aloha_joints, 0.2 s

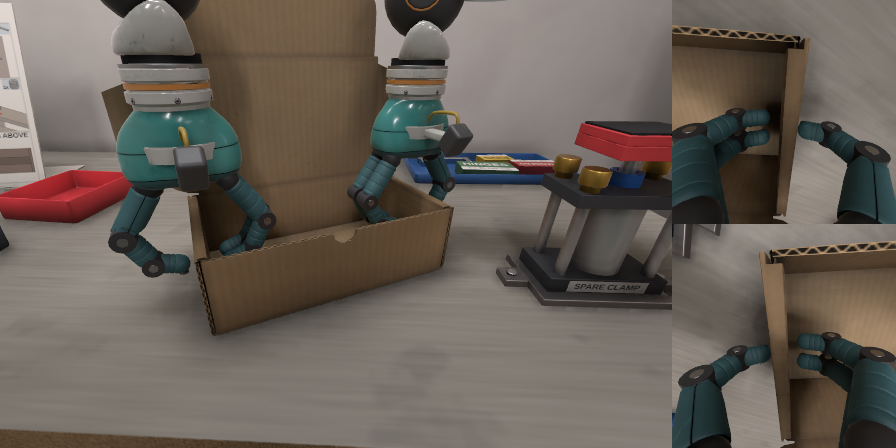R joints 97 68 -92 101 93 -69 -39, 489 -247 23, 0 0 -100, -3 100 0, 26, tips 0 -22 130, 12 21 131, -12 21 130. L joints 103 30 -87 84 91 -76 -11, 478 -19 25, 0 0 -100, -5 100 0, 27, tips 0 22 129, 12 -22 130, -12 -22 130. Torso joints 449. Base. Head -22 27. Camera 190 -35 201, 83 -34 -45, -38 -92 0
[1.797, 0.519, -1.523, 1.471, 1.595, -1.325, -0.201, 0.22, 0.000, 0.022, 0.129, 0.012, -0.022, 0.130, -0.012, -0.022, 0.130, 1.685, 1.190, -1.605, 1.763, 1.619, -1.204, -0.682, 0.20, 0.000, -0.022, 0.130, 0.012, 0.021, 0.131, -0.012, 0.021, 0.130, 0.449, 0.000, 0.000, 0.000, -0.392, 0.464]

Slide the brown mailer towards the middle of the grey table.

[1.792, 0.515, -1.525, 1.464, 1.591, -1.322, -0.212, 0.14, 0.000, 0.018, 0.129, 0.012, -0.017, 0.130, -0.012, -0.018, 0.130, 1.680, 1.191, -1.607, 1.767, 1.614, -1.199, -0.680, 0.13, 0.000, -0.018, 0.130, 0.012, 0.016, 0.131, -0.012, 0.016, 0.130, 0.449, 0.000, 0.000, 0.000, -0.392, 0.464]
